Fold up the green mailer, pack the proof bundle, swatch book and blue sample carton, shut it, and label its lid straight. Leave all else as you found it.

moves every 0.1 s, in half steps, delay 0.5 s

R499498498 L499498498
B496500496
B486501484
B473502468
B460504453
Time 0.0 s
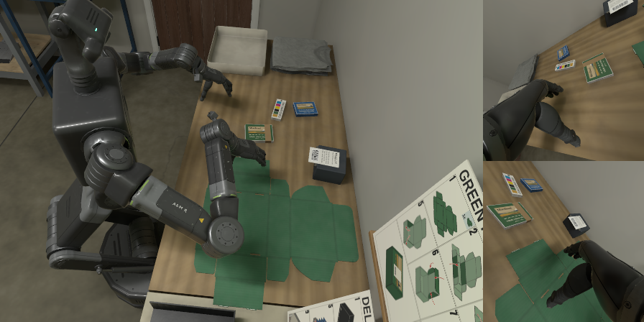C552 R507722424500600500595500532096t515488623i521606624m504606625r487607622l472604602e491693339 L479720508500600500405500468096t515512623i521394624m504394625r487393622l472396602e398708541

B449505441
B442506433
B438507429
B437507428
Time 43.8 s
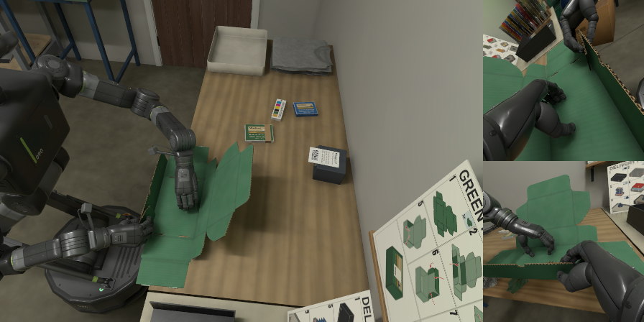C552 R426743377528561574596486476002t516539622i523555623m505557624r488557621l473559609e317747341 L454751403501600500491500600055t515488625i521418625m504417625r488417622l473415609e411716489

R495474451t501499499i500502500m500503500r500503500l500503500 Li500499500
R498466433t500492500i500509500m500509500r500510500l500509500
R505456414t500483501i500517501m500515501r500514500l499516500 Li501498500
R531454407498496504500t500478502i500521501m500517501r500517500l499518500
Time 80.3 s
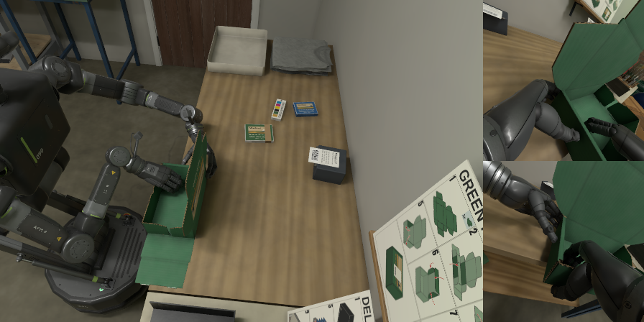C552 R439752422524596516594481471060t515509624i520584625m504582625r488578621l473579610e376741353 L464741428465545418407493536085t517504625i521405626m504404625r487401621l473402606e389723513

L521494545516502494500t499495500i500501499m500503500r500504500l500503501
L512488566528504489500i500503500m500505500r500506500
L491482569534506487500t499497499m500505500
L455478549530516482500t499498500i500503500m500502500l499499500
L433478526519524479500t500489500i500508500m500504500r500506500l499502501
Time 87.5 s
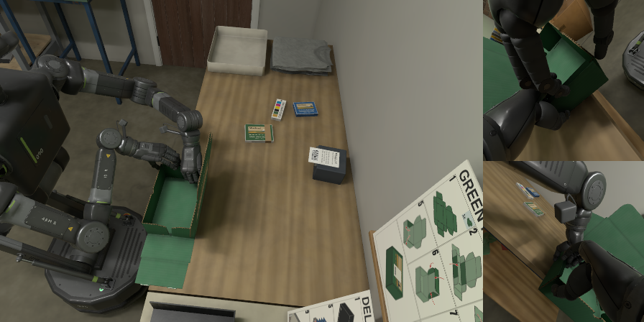C552 R437735429534594498594466511058t515511624i521582625m503585623r488583622l473585610e389732357 L461750427518598506514492599004t515461623i520442625m504442624r488442620l472443609e407713503

Rm501494504 Lt501507500i500493500m500493501r500494500l499490500
Lt500509501i501494501r500495501l500492500
Lt500506502i501498501m500497502r500497501l500494500
R503528495m501493503 Lt499506501i501496500m500497501r500495501l500495500
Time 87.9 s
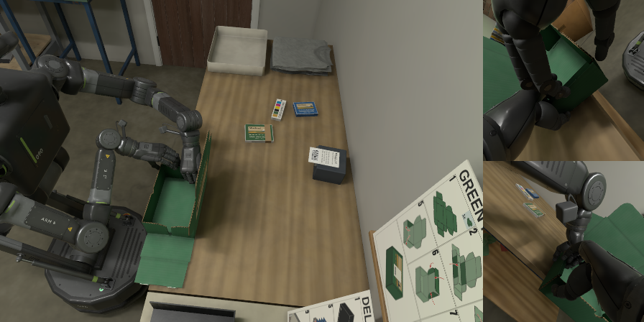C552 R437735429535594498593466511058t515511624i521582625m503585624r488583622l473585610e389732357 L460750427518598506514492599007t515463623i520441625m504441624r488442621l472443609e407713503

R503514495 Lt500509500i501490500m500492500r500490500l500491500
R503496495m502493502 Lt500508500i501488500m500492500l500491500
R498478489e517488504 Lt500506500i500489500m500494500
R493462482m501494500e518484500 Li500491500
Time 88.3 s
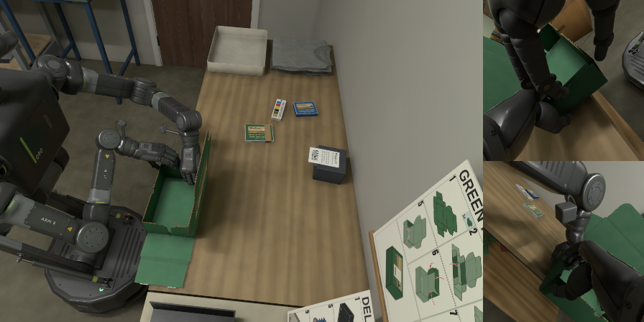C552 R437735429535594498593465511058t515511624i521582625m504584625r488583622l473585610e389732357 L460750427518598506514492599022t515471624i521435625m504434625r488435621l472433609e407713503

R493462482m500499499
R495474488m499503498 Li500494501
Rm499505498
R497496497 Li500497501
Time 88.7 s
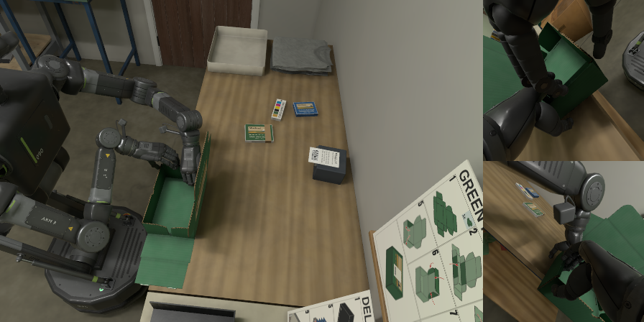C552 R437733429532595497594468511056t515511624i521582625m505580628r488583622l473585610e390732357 L461750427518598505514492599038t515479624i521427625m504427625r488426621l472423609e407713503

Li500498501
hold
Li500499501
hold
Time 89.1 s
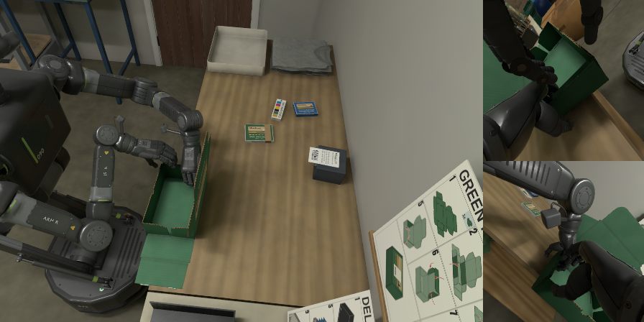C552 R436729427531595497595470511056t515511624i521582625m504580626r488583622l473585610e392730357 L461750427518598505514492599041t515480624i521423625m504426625r488426621l472423609e407713503

Li500499500
R496498498 Li500499500
R495498497 Li501500500
hold
R497498497 Li500501500
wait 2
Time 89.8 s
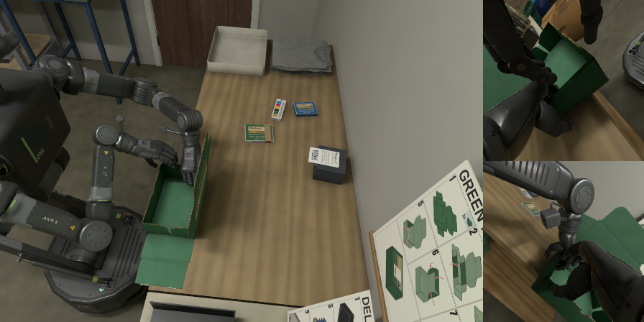C552 R436729427530595497595470511057t515511624i521582625m504582625r488583622l473585610e392730357 L461750427518598505514492599041t515481624i521424626m504426625r488426621l472423609e407713503

R490486437509498508500t500506500i500495500m500495500r500495500l500497500 Li500501500
R484476374519496518500l500492500 L497496500t500502500i500499500m500498500r500498500l500498500
R477470324525492526500i500495500m500495500r500495500l499496500e450514350 L493456498
R475472321525486529500t500504500i500495500m500496500r500496500l499498499e436502344 L488412495503498500500t500503500i501498500m500497500r500497500l500497500
R475480331521470530500t500503500i500498500m500499500l500498499e423488337 L482388494498490501500t500508500i500493500m500492500r500492500l500494500
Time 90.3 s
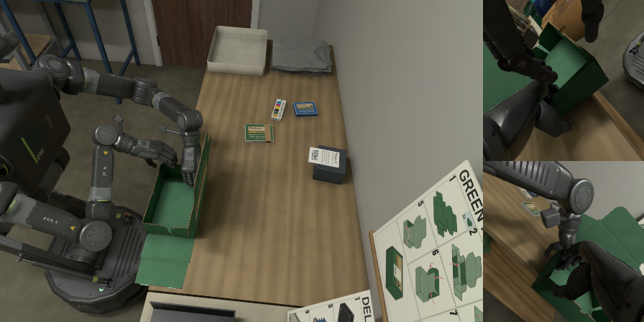C552 R436729426530595497595470511057t515511624i521582625m504582625r488583622l473585610e392730357 L461750427518598505514492599040t515481624i521424625m504426625r488426621l472423609e407713503

R476490341518454530500t500499500i500500501r500499500l500501500e407476340 L476396494494482502500t500509500i500492500m500491500r500491500l501494500
R476500349518442527500t500502500i500499500m500499500r500499500l500498500e397470356 L472424489488470505500
R475504352519434526500t501515498i500492499m500495499e402466384 L471450485485460507500t500504500i500497500l500497500
R470512352526432517500t500501500i500498500m500499500e393472410 L470474484482450510500l499497500
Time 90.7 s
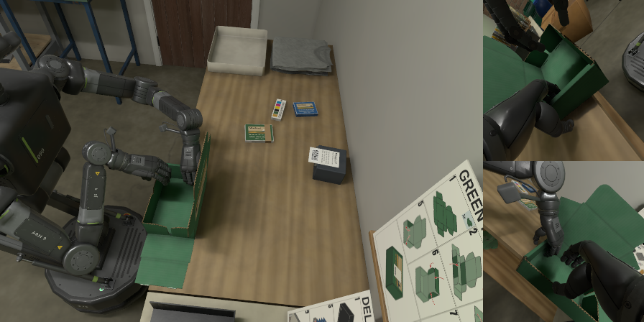C552 R433725405519598509597480512046t515516624i521577625m504577625r488578622l473579610e387732342 L460746427518598505514492599043t515482624i521423626m504424625r488424621l473421609e407712503

R456528348535436504500t500510498i500494499m500496499e373486435 L469482482479444510500r500499500
R442546347545448488500t499493501i500503500m500501500e351508468 L465486480478440508500
R431562353552462474500i500503500e351530505 L463486476480438507500
R438570379548482461500m500502501 L464488473482438507500
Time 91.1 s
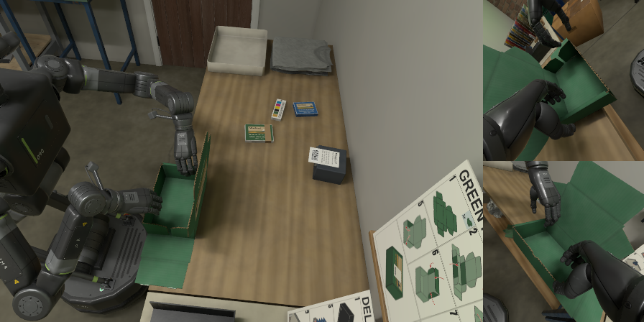C552 R428724376496597523592495538042t515518624i521575625m504576625r488576622l472578609e371729312 L456728425516599503501496600060t515491624i521416626m504416625r488415621l473415609e409707505

R453572424536508450500 L466492466487438506500
R469568464524528445500 L465496459491438505500
R478560490514540449500 L467498452495436504500
R484556503511544451500 L467500447498436504500
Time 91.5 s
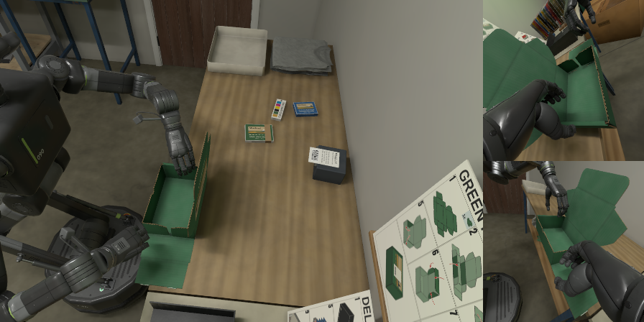C552 R419729348485590541572482567033t515524623i521571625m504573625r488575622l472577609e347726299 L450725421510599495465508593062t515492624i521415626m504415625r488414621l472412609e405710508

R488554505509546452500 L469502442500434503500
R491554508509544452500e446532642 L469502442501436502500
R491554508509544452500e450514620 L469502442501436502500e529500380
R492558509509544450500e456502602 L473518447501442502500e531482404
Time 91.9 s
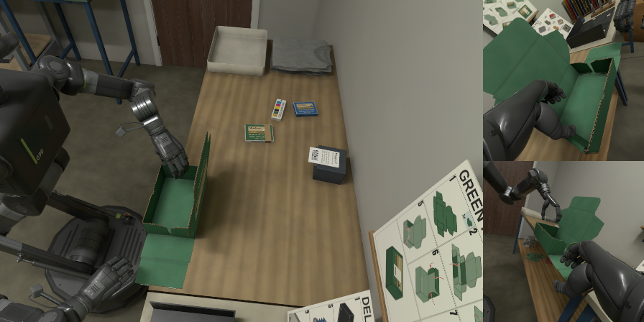C552 R412742335521578559563443553040t515519624i521574625m504574625r488575622l472577609e320739317 L443724413509599492428513568062t515492624i521415626m504415625r488414621l472412609e404717501

R495566510509546450500e471500589 L482550458503454500500e521482439
R504576507507540457500e497506564 L495586473503470500500e496506477
R522584504503526473500e529514530 L506612489501484502500e475530508
R544572499501512489500e554520501 L511610498e469536522
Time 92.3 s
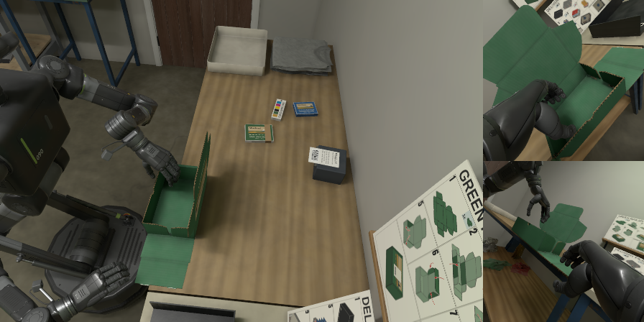C552 R411752335560561552554421531040t515519624i521574625m504574626r488575622l472577609e308745342 L437725403510599495406511533062t515492624i521415626m504415625r488414621l472412609e409721481

R565544496e565522486 L510590502
R563514496e554516483 L506560500
R540500497e531508487 L504544502
L506528500498502504500
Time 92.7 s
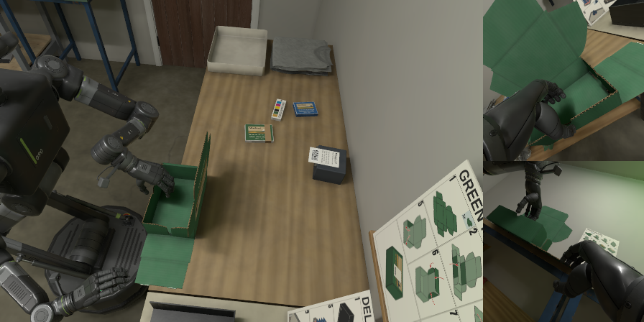C552 R412763335584540537537408515040t515519624i521574625m504574626r488575622l472577609e305745354 L434735397511599499401511511062t515492624i521415626m504415625r488414621l472412609e411719473

R501498502 L504512502500502516500
R501500502500500500500 L504506502502500527500
L507504502505500533500m501499501
L507506502505500530500
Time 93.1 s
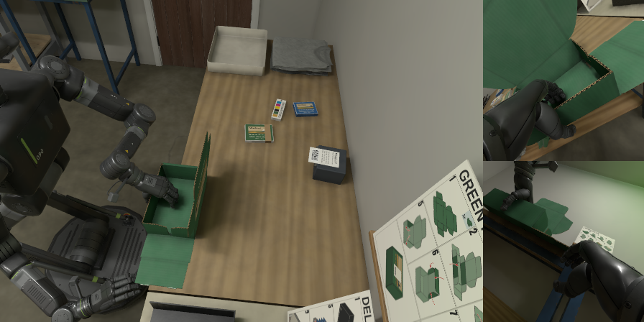C552 R423770334586537535535407514040t515519624i521574625m504574626r488575622l472577609e315749353 L436751397511599499401511510062t515492624i521415626m504415625r488414621l472412609e406725476

L504508502
L501512502503500513500
Lm501499501
Lt501498501m501498501
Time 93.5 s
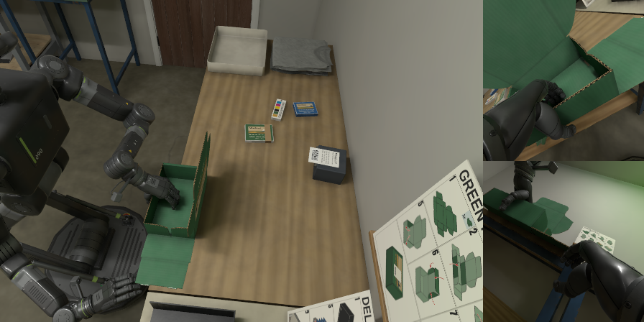C552 R423770334586537535535407514040t515519624i521574625m504574626r488575622l472577609e317749352 L436751396501600499400501510062t515492624i521414625m503415625r488414621l472412609e406725475

hold
hold
Li500501500
R507500502 Lt501500500
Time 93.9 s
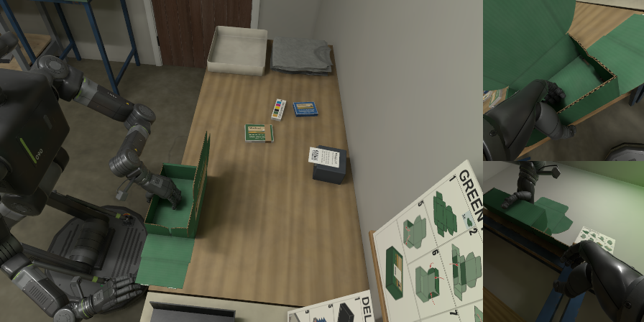C552 R423770334586537535535407514040t515519624i521574625m504574626r488575622l472577609e317749352 L437750396494600500401494510063t515493624i521414625m504415625r488414621l472412609e407724474

Lt500496500i500503500m500501500r500506500l500505500
Lt500493500i500504500m500502500l500506500
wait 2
R508464493501486504500e485490449 Lt500497500
R515428490505472509500t500498500i500502500m500502500r500502500l500502500e483482407 Lt500499500i500503500m500501500
R522400492505460515500e493474376 Lt500501500i500502500
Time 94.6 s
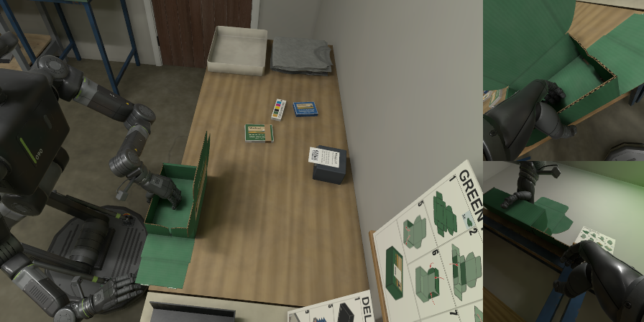C552 R424770335586537535535407514040t515519624i521574625m504574626r488575622l472577609e317749352 L437750396494600500401494510063t515492625i521414625m504415625r488417621l473415610e407724474

R525400502506456519500t500497500i500502500m499503499r500502500l500502500e513470380
R532400512501452520500t500496500i500503500m499505499r500503500l500503500e534466381 Lt500502500m500500501
R538404523499450520500m500506500r500503500l500503500e557462382 L498512504501502507500i500502501
R543412534493446519500i500503500m500504500 Lt500501500
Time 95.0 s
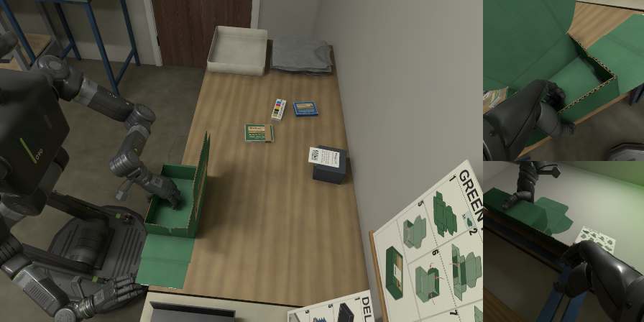C552 R424769335585538537535407514040t515519624i521574625m504574625r488575622l472577609e317749350 L437750396494600500401494510059t515489624i521414625m504415625r488420621l472418609e407724474

R549420545487444519500t500498500i500504500r500503500l500502500 Li501501500
R554430551481442514500t500497500i500506500m500501500r500503500l500503500
R558440555475444508500
R557450559473450502500t500497500i500507500m500502500r500503500l500503500
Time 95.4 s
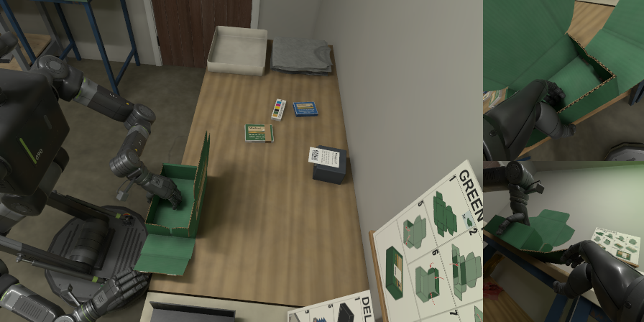C552 R427751335567544559540411522046t515516624i521577625m504577625r488577622l472580609e318744328 L437750396494600500401494510061t515491624i520414625m504416625r488420621l472418609e407724474

R551456565470458496500
R542464572468466488500i501505500
R533470578470472481500t500498500i501505500m500502500r500502500l500502500
R526484576469480479500t500497500i501505500m500502500r500502500
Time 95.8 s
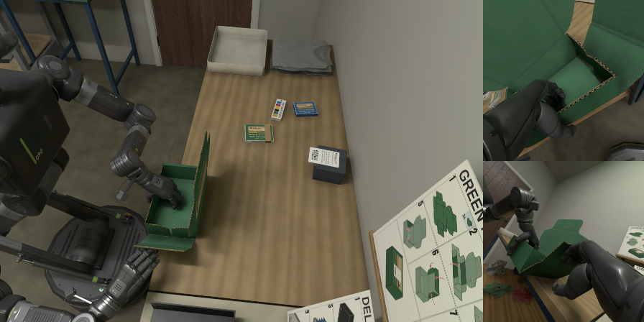C552 R435736343537555575538418542052t515514624i521579625m504581625r488581622l472583609e336735309 L437750396494600500401494510063t515492624i521414625m504416625r488420621l472418609e407724475

R523498570469488482500
R521516561470496486500
R517532554471502491500t500504500i499498500m500497500r500497500l500497500e518494506
R510544542465504496500t501506500m500499500r500496500l500496500
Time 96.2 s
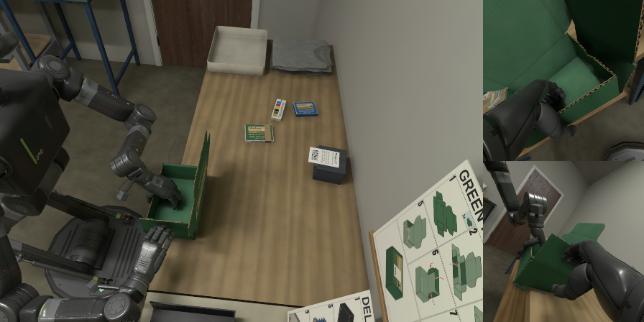C552 R444728356516571569518429568058t515511624i521585625m504583625r488584622l472586609e363727306 L437750396494600500401494510063t515493624i521414625m504416625r488420621l472418609e407724474

R506546532457502500500t501515499i499491500m500497500r500495500l500495500
R503536519462502501500t502527495i499484499m500493499
R502526511472500501500t503535491i499478498m500489499
R499520508480500501500t502523495i500486498m500493499r500496500l500496500
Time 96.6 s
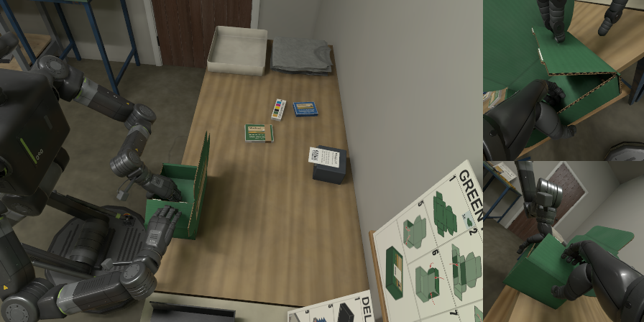C552 R448729368519581556506443582063t515508624i522587625m504585625r487586622l472588609e370726308 L437750396494600500401494510063t515493624i521414625m504416625r488420621l472418609e407724474

R500518513483500502500t501512498i500494499m500496500r500493500l500493500
R499520514486500502500t501500501i500501500m500501501
R499522514486498502500t501496502i500503501m500503501
R499526511487498503500t502496501i501504501
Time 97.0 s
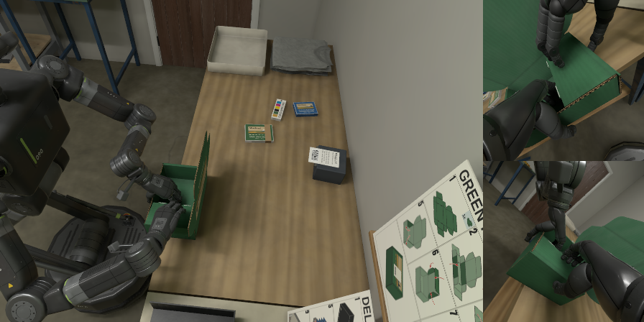C552 R449736372520591537506462592048t515519624i521581625m504581625r488581622l473582609e373723307 L437750396494600500401494510063t515493624i521414625m504416625r488420621l472418609e407724474

R501520507486498502500t502497500i501503500
R500520503486500502500t501499500i500502500m500502500
R500516503487500500500t501504500i500499500m501500500
R500518500490500501500t500505499
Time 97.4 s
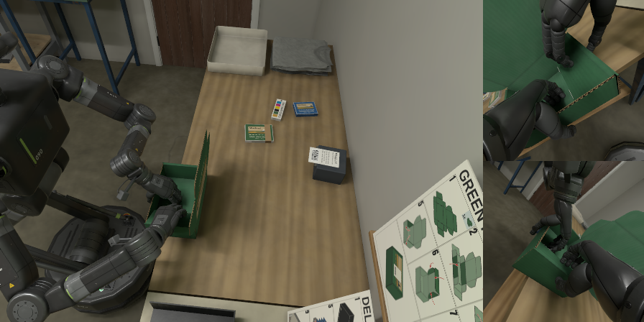C552 R449738371520595524508474596032t514526623i520572624m504574624r488575622l473576609e375721307 L437750397494600500401494510063t515493624i521414625m503416625r488420621l472418609e407724475

R499520498491500502500t500506499i500496500m500497500r500498500l500498500
R497524497494500502500t500506499i500496500r500497500
R499524496494500502500i500496500l500498500
R499522496496500501500t501506500i500496500m500498500l500498500
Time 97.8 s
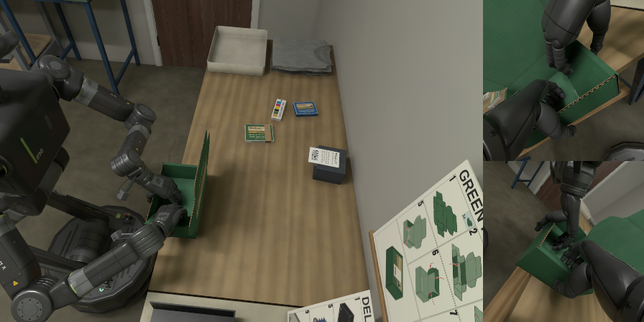C552 R449742372519597516507483598043t515519624i521578625m504577625r488574622l473575609e377721308 L437750397494600500401494510063t515493624i521414625m504416625r488420621l472418609e407724475

R499520496494500502500t501506500i500495500m500497500r500498500
R499516496493500501500t500507499i500494500m500497500r500497500l500498500
R499510496493500501500t500508498i500493499m500496499l500497500
R500506497493500501500t500509498i500493499m500496500r500497500l500497500
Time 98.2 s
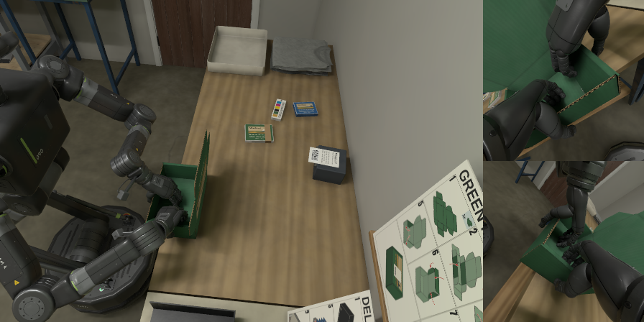C552 R449746372519598510507489599037t515523623i521576625m504575625r488572622l473574609e377721308 L437750397494600500401494510062t515492624i521414625m504416625r488420621l472418609e407724474

R500504497491500502500t501509498i500493499m500496500r500498499l500497500
R499504496490500501500t501510498i500492499r500497499
R499506496490500501500t501511497i500491498m500495499l500498500
R499506493490500501500t501512497i500490498
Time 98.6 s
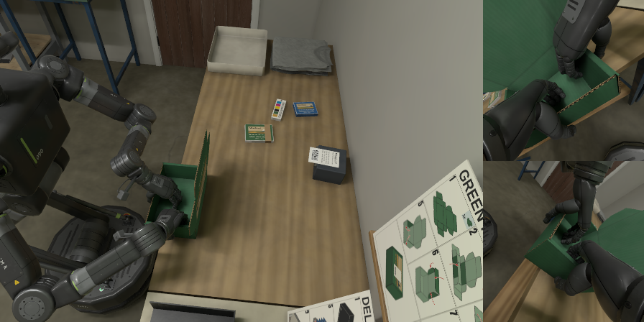C552 R449749371518598506507493599029t515528623i521571625m504572625r488569622l473572609e377721308 L437750397493600500401493510062t515493624i521414625m503416625r488420621l472418609e407724474

R499506493491500502500t501513497i500489498m500494499
R501504492491500502500t501514496i500489498m500495499
R499502493491500502500t501514495m500494498
R499500490491502502500t501515495i500487497
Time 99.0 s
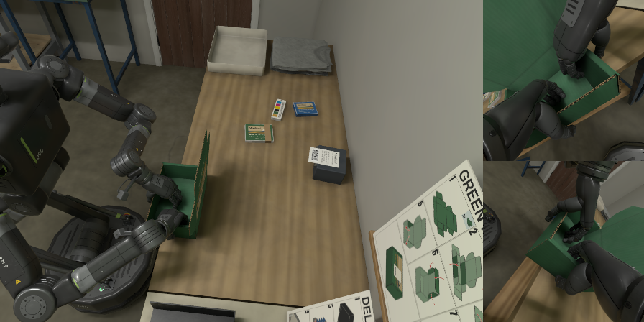C552 R449749370518598502507497600026t515530623i521571625m504571625r487569621l473569609e378720308 L437750397493600500401493510062t515492624i521414625m504416625r488420621l472418609e407724474

R499498490491502502500t501516494r500497499
R499496490491502502500t501517494i500486497m501493498
R499494493491500502500t501518493
R500494494t501519493i500485496
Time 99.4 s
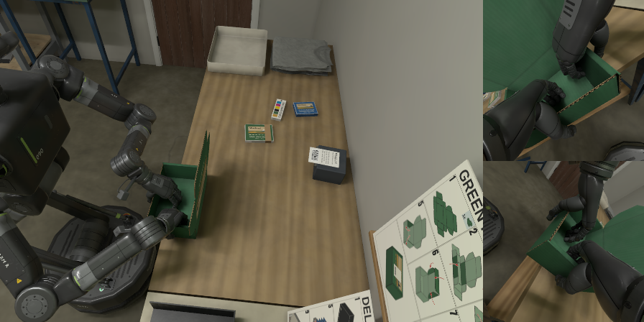C552 R449749370518598497507502600024t516531623i521571625m504570625r487568621l473567609e379719308 L437750397493600500401493510062t515493624i521414625m504416625r488420621l472418609e407724474

hold
Rt500520492i499484496m500492498
Rt500523491i499482495m500490497l500498500
Rt500523491r501498500l500497500
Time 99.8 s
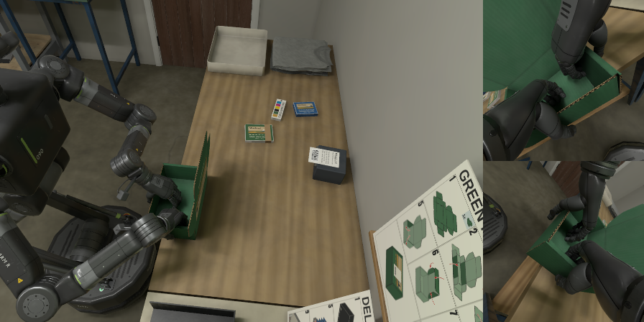C552 R449749369517598492507506600023t516532623i521570625m504570625r487567621l473567609e380718308 L437750396493600500401493511063t515493624i522414625m504416625r488420621l472418609e407724474

R500494500499500498500t501524490i500483495m500491497l500497500
Rt501520492i500486496m500493498r500499500l500497500
Rt501521491i500486496m500494498r500498500
Rt502522489i499488496
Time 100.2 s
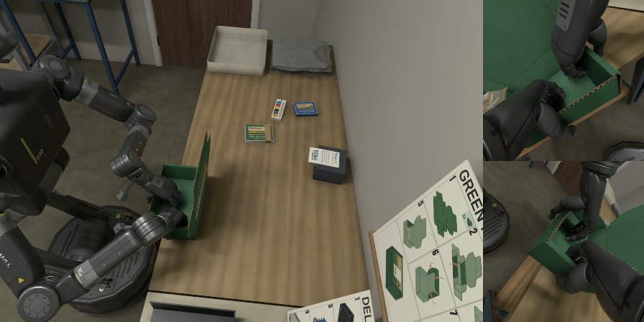C552 R449749368516598491507508599020t516534623i521569625m504568624r487566621l473567609e380718308 L437750396493600500401493511063t515493624i522414625m504416625r488420621l472418609e407724474

R500492506t502523488m500496499r500498500l500499500
R512492505t503526487i499485495m500494499r500498500l500497500 L510514502501500504500
R537494503t503527486i500484494m500493498r500498500 L533514501501498502500
R558496500t503528486i500483494m501492498r500497500l500497500 L554514498502498499500
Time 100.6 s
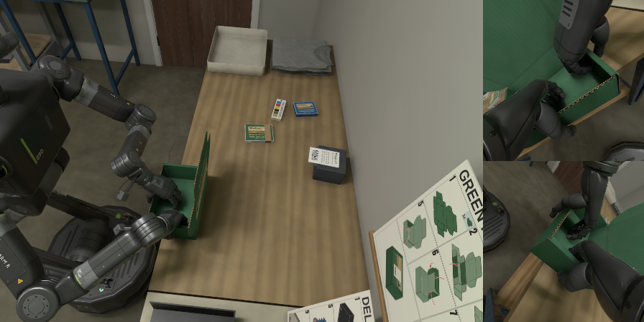C552 R449749367517598490507509599005t515540621i521560623m504560622r488564621l473564609e380718308 L437750396493600500401493511063t515493624i521414625m504416625r488420621l472418609e407724474

R568496496t504530484i500482492m501490496l500497500 L567514498500500497500
R570498495i499481492r500497499 L570514498500500497500
R570498495t504531483m500489496r500497499 L570514498499500496500e515482495
R570500495r500497499l500498499 L570514498500500494500
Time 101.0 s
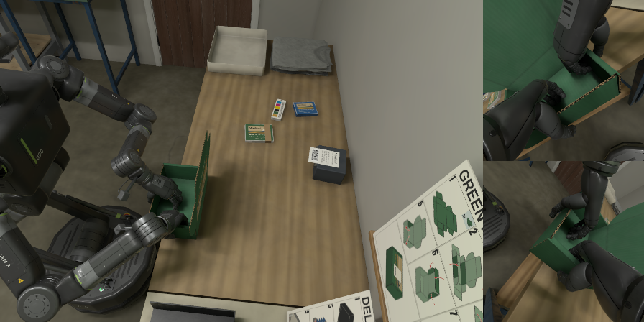C552 R450749367517598490507509599004t515540622i520559624m504560623r488562621l473561609e381718308 L438750396494600500401494510062t515493624i521415625m504417625r488420621l472418609e407724474

R570500495 L570514498500500494500
R569502494 L568514499500500494500
R567502495499500498500 L565514499499498493500t500499500
R554502495 L552514500m500498500
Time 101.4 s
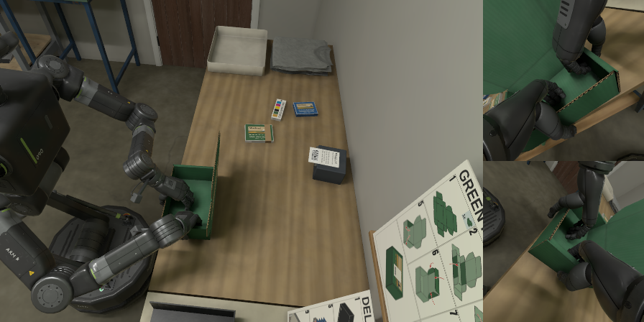C552 R462749367517598491507508599004t515541622i521559624m504559624r488560621l473559609e388716314 L450750395497600500401497510062t515493624i521415625m504418625r488420621l472418609e409721473

R534502497 L533512501
L515510503500500500500
hold
Ri500482493m501489495
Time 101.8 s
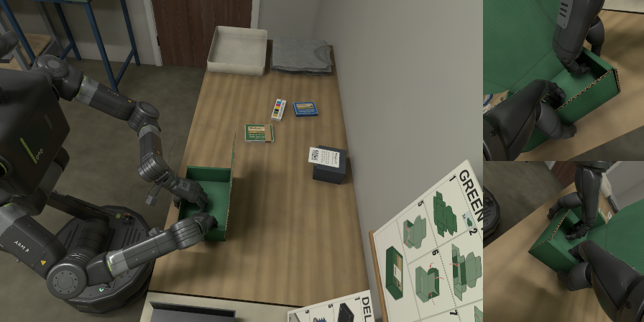C552 R475749366517598491506508599004t515540622i520558624m504559624r488560621l472558609e397711321 L463751393501600500400501510062t515493624i521415625m504417625r488420621l472418609e412718471

hold
hold
L497514505501494489500
L491510505500490479500
